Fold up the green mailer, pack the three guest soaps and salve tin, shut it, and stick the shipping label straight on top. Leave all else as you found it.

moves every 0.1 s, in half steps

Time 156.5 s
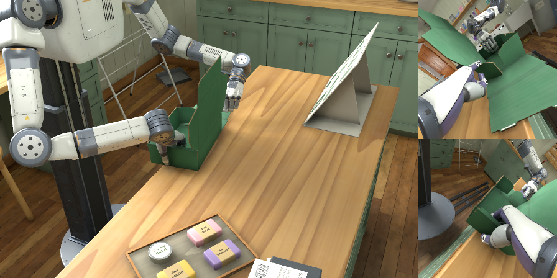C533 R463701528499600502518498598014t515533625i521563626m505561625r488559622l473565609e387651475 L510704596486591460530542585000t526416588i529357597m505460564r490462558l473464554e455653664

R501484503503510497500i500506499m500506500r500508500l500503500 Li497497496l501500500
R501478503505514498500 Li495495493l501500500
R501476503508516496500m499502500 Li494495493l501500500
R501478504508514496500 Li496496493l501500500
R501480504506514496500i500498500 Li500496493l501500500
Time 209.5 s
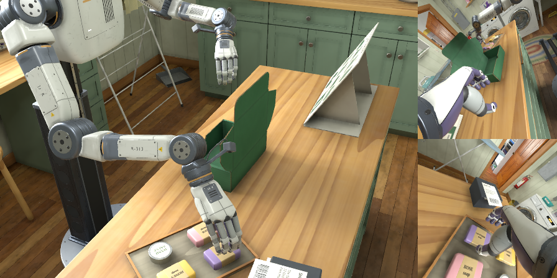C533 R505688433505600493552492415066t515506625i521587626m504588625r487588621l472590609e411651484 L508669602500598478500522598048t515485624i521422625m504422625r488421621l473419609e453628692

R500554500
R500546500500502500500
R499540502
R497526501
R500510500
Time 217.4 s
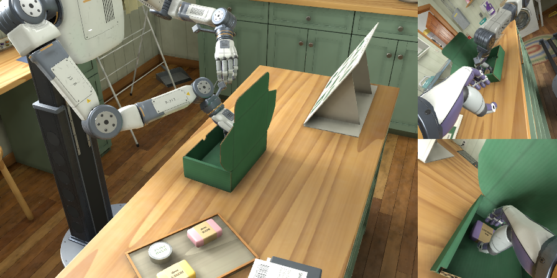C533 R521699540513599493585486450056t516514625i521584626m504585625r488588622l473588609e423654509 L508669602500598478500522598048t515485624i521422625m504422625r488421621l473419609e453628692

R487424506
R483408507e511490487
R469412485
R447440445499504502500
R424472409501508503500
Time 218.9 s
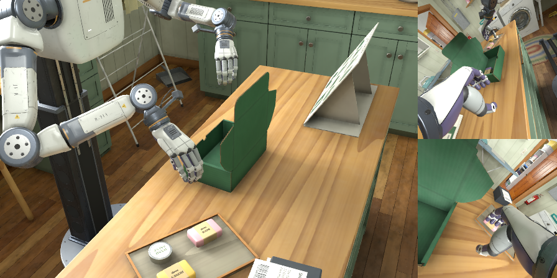C533 R481678479508599493572489432066t515506625i521587626m504588626r488588622l473588609e382647469 L508669602500597478500522597048t515485624i521422625m504422625r488421621l473419609e452628692

R495504354502522501500e477466462
R494504356502522501500e484468467
R495504358502522501500e492470469
R495506358501520503500
R494516356499516502500
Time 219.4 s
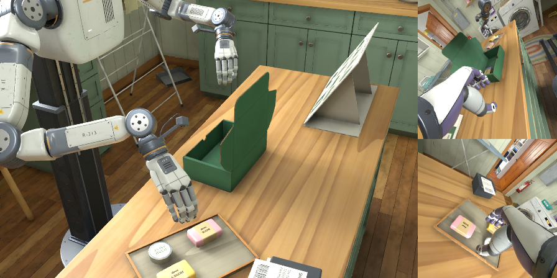C533 R480679444506600494559491420066t515506625i521587626m504588626r488588622l473588609e379639461 L508669602500597478500522597048t515485624i521422625m504422625r488421621l473419609e453628692

R495524360500510500500
R494534362
R494530392
R496518441
hold
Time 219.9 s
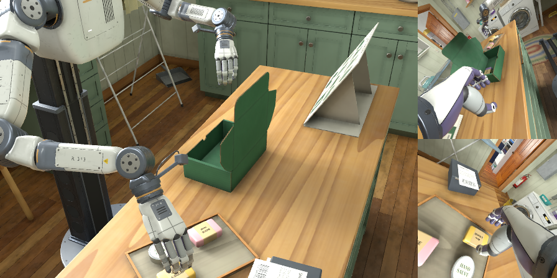C533 R478685416505600494555492417066t515506625i521587626m504588626r488588622l473588609e380635457 L508669602500598478500522598048t515485624i521422625m504422625r488421621l473419609e453628692

hold
hold
hold
hold
hold
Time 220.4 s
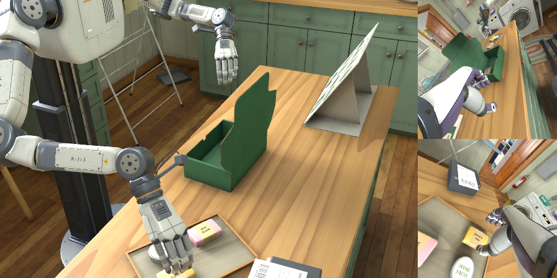C533 R478685416505600493555491417066t515506625i521587626m504588626r488588622l473588609e380636457 L508669602500598478500522598048t515485624i521422625m504422625r488421621l473419609e453628692

R502502501
hold
hold
hold
R499526502500504500500
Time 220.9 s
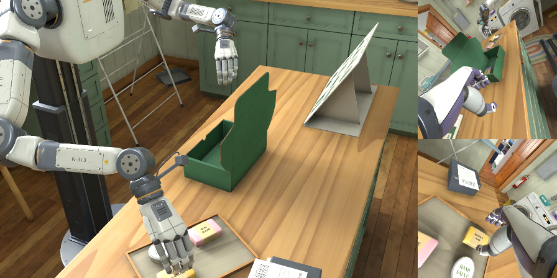C533 R479686416505600493555491417066t515506625i521587626m504588626r488588622l473588609e380636457 L508669602500598478500522598048t515485624i521422625m504422625r488421621l473419609e453628692

R499552502500508500500
R499566504
R497556501500504500500e510514514
R497546501500502500500e507510509
R498540499e507508509
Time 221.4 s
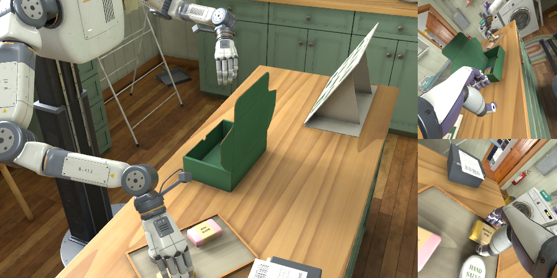C533 R478699417505600493552492415066t515506625i521587626m504588626r488588622l473588609e383640461 L508669602500598478500522598048t515485624i521422625m504422625r488421621l473419609e453628692

R500526500
hold
hold
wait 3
R500498500
hold
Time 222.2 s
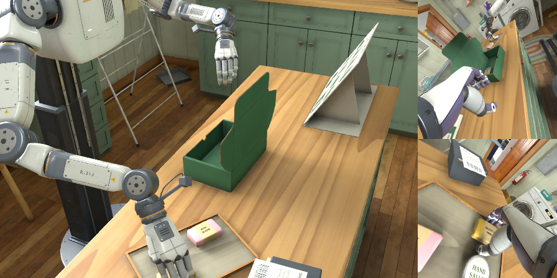C533 R478701417505600493552492415066t515506625i521587626m504588626r488588622l473588609e383640462 L508669602500598478500522598048t515485624i521422625m504422625r488421621l473419609e453628692

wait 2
Rt500505500i500496500m500495500r500495500l500498500
hold
Ri500496500m500495500r500495500
Rt500504500i500496500m500494500r500495500l499502499
Rt500504500i500495500m500494500r500495500l499503498
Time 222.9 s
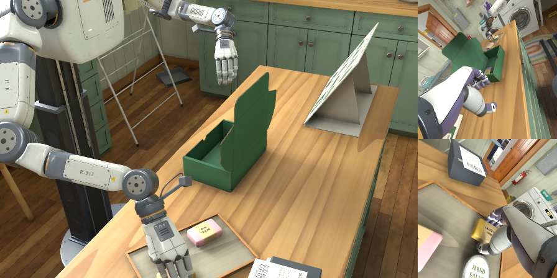C533 R478701417505600493552492415056t515511625i521582626m504582626r488582622l474583611e383640462 L508669602500598478500522598048t515485624i521422625m504422625r488421621l473419609e453628692

Rt500504500m500494500r500495500l499506498
Rt500504500i500495500m500500499r500495500l499508498 L499500502
Rt500499500i500495500r499500500
Ri500494500r500501500
Rt500506499i500497499m500497500r500499500
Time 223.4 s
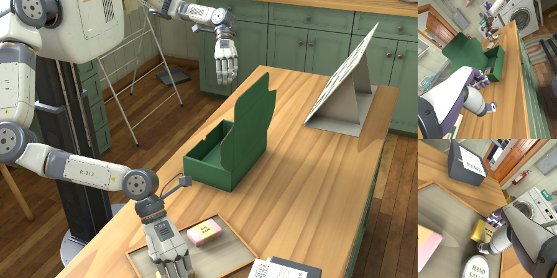C533 R478701417505600493552492415051t515512625i521576626m504579625r487579622l473590609e383640462 L508669603500598478500522598048t515485624i521422625m504422625r488421621l473419609e452628692

Rt500515498i500495499m500495500
Rt501521497i500493498m500494499r500498500l500499500
Rt501518498i500492499r500497499
Rt501518498i500490499m501494499
Rl500498501
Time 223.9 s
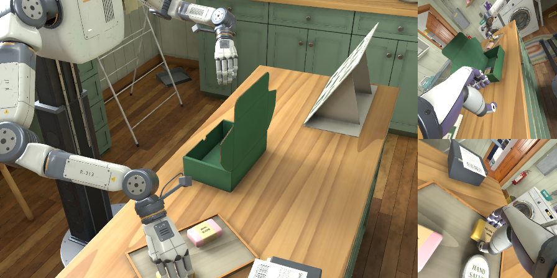C533 R478701417505600493552492415047t516515625i521577626m504577625r488578621l473589609e383640462 L508669603500598478500522598048t515485624i521422625m504422625r488421621l473419609e452628692

hold
Rt500518497m500494499r500498500
R500494500l500501500
R500462500
R501426504
